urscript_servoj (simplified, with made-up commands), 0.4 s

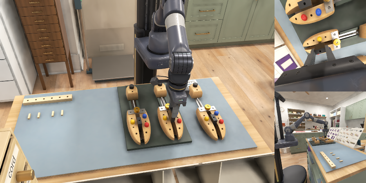R joints 18 56 48 -1 76 82, 635 -194 108, 0 -1 -100, -98 18 0, 35. Torso joints 541. Base. Camera 1218 -551 766, -72 25 -64, 32 95 1
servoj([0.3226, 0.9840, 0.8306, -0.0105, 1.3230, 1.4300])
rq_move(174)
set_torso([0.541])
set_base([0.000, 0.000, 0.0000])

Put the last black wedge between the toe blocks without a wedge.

servoj([0.3223, 1.0149, 0.8636, -0.0110, 1.2593, 1.4312])
rq_move(187)
set_base([0.000, 0.000, 0.0001])
